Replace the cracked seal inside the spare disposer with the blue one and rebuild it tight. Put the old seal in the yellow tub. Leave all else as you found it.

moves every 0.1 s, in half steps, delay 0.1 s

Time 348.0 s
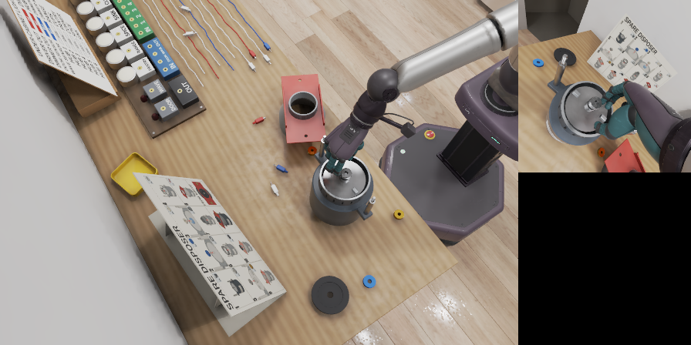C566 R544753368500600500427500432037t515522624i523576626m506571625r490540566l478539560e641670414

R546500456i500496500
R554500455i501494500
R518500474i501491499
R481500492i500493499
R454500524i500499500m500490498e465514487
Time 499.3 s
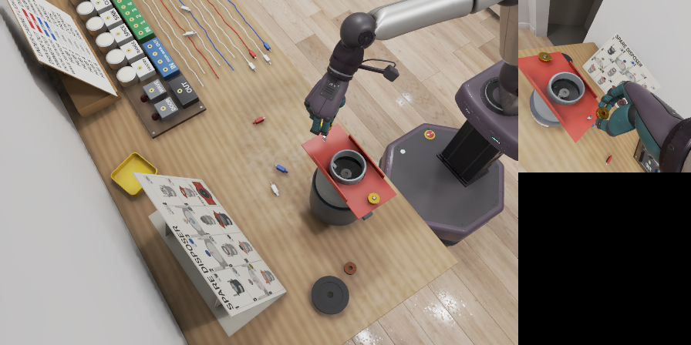C566 R531730383500600500442500418020t515529625i524564626m506564625r490542556l478542551e628674435

hold
hold
hold
hold
R502502500
R504508500
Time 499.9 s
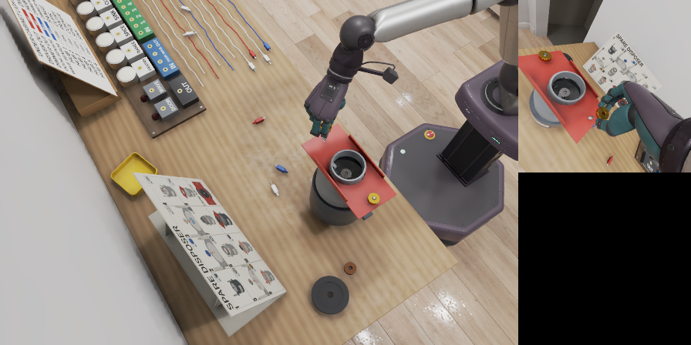C566 R531732383500600500442500418020t515529625i524564626m506564625r490542556l478542551e628674435

R504512500
R504512502
R504512502
R504512502
R504514500
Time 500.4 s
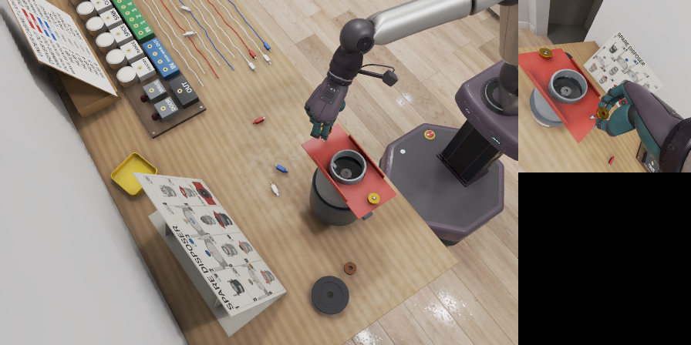C566 R532734383500600500442500418020t515529625i524564626m506564625r490542556l478542551e628674436

R502512500
R502514500
R502514500
R502514500
R502512502
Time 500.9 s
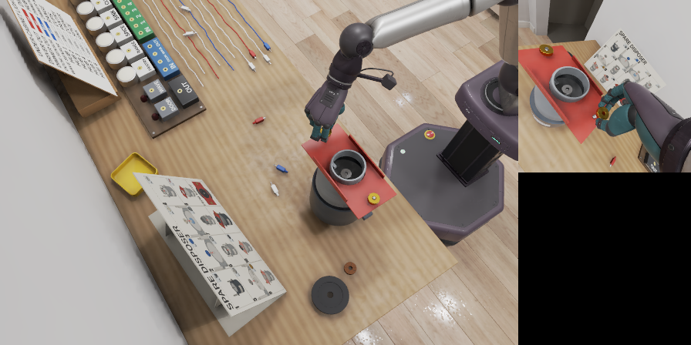C566 R532737383500600500442500418020t515529625i524564626m506564625r490542556l478542551e628674436

R502512502
R502510502
R502508500m501495499r500501500
R502506500
R502506500
